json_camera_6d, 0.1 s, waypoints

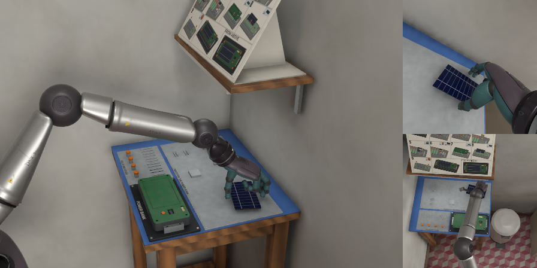R 122 165 1287, 3 88 47, 99 -8 9, 81, tips 15 -1 125, 23 95 125, 6 95 125, -10 40 66, -21 39 60. Base. Camera 771, 0 -89 -47
{"arm": {"position": [0.122, 0.165, 1.287], "rotation": [-0.118, -0.461, 0.880, 0.993, -0.081, 0.091], "gripper": 0.081, "thumb": [0.015, -0.001, 0.125], "index": [0.023, 0.095, 0.125], "middle": [0.006, 0.095, 0.125], "ring": [-0.010, 0.040, 0.066], "little": [-0.021, 0.039, 0.060]}, "base": [0.000, 0.000, 0.000]}

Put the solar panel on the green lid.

{"arm": {"position": [0.122, 0.175, 1.292], "rotation": [-0.118, -0.461, 0.880, 0.993, -0.080, 0.091], "gripper": 0.081, "thumb": [0.015, -0.001, 0.125], "index": [0.024, 0.095, 0.125], "middle": [0.006, 0.095, 0.125], "ring": [-0.011, 0.040, 0.066], "little": [-0.021, 0.039, 0.060]}, "base": [0.000, 0.000, 0.000]}
